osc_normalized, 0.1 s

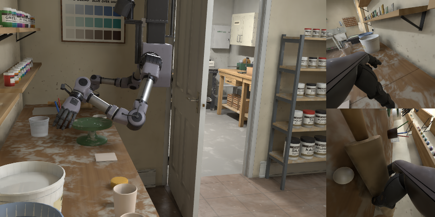R 548 -499 34, 66 -9 -75, 18 98 4, 53, tips 14 14 124, 24 81 126, 5 83 125, -14 79 122, -34 77 110. L 491 540 176, 45 10 -89, 4 -100 -9, 96, tips 15 12 123, 26 -105 124, 5 -106 125, -16 -106 122, -40 -102 103. Base. Camera 205 2080 605, -13 -97 -22, -99 12 4

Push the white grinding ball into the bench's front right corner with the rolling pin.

[-0.009, -0.050, 0.002, 0.000, 0.000, 0.000, 0.20, 0.000, 0.000, 0.000, 0.000, 0.000, 0.000, 0.000, 0.000, 0.000, 0.000, 0.000, 0.000, 0.000, 0.000, 0.000, 0.000, 0.000, 0.000, 0.000, 0.000, 0.000, -1.00, 0.000, 0.000, 0.000, 0.000, 0.000, 0.000, 0.000, 0.000, 0.000, 0.000, 0.000, 0.000, 0.000, 0.000, 0.000, 0.000, 0.000, 0.000]
